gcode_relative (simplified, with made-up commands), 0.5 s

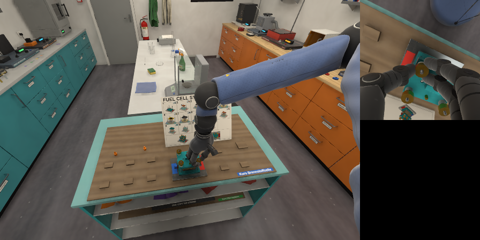R 544 -127 127, 1 0 -100, -45 89 0, 10, tips 0 -18 176, 15 16 177, -15 15 177. Base. Head -4 42. Camera 141 -11 755, 74 -4 -67, -6 -100 0

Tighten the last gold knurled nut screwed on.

G91 G1 X-1.5 Y0.4 Z-0.1 A0.3 B0.2 C-12.4 S0.0
